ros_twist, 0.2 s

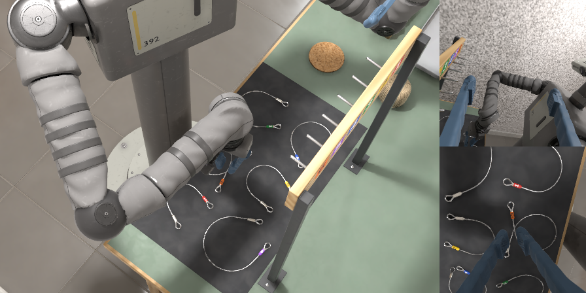R 296 31 73, 0 0 -100, -79 -61 0, 14. L 300 253 607, 14 -99 -7, -91 -16 37, 124. Camera 802 -303 1470, -36 22 -91, 48 88 2

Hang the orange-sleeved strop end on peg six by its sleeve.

right_twist: {linear: {x: 0.031, y: -0.049, z: -0.083}, angular: {x: 0.00, y: 0.02, z: -0.02}}
right_gripper: {position: 0.014}
left_twist: {linear: {x: 0.000, y: 0.000, z: 0.000}, angular: {x: 0.00, y: 0.00, z: 0.00}}
left_gripper: {position: 0.124}
